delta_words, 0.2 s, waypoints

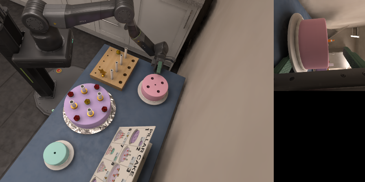R 201 798 528, -21 3 -98, -1 -100 -3, 110. Base. Camera 869, 9 88 47, 99 -11 0

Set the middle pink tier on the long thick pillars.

R left 1 up 1 near 4 tipnear 1 B500500500
